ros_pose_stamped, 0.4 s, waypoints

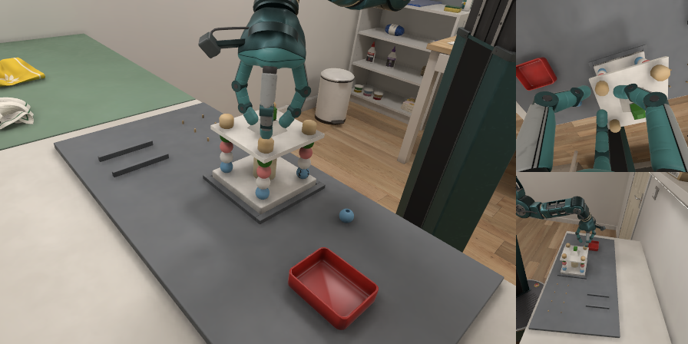R 406 330 186, -1 0 -100, -9 -100 0, 39, tips 0 -28 152, 24 14 152, -24 14 152. Base. Camera 425 835 429, -1 -83 -56, -100 -2 5
pose: {position: {x: 0.4058, y: 0.3296, z: 0.1861}, orientation: {x: -0.999, y: 0.043, z: 0.003, w: 0.000}}
gripper: {position: 0.0395}
thumb: {thumb_x: 0.0000, thumb_y: -0.0280, thumb_z: 0.1523}
index: {index_x: 0.0243, index_y: 0.0140, index_z: 0.1523}
middle: {middle_x: -0.0243, middle_y: 0.0140, middle_z: 0.1523}
base: {forward: 0.0000, left: 0.0000, turn_left: 0.000}

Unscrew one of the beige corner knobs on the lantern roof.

pose: {position: {x: 0.4054, y: 0.3295, z: 0.1667}, orientation: {x: -0.967, y: 0.255, z: 0.001, w: 0.000}}
gripper: {position: 0.0397}
thumb: {thumb_x: 0.0000, thumb_y: -0.0265, thumb_z: 0.1524}
index: {index_x: 0.0234, index_y: 0.0138, index_z: 0.1523}
middle: {middle_x: -0.0234, middle_y: 0.0138, middle_z: 0.1523}
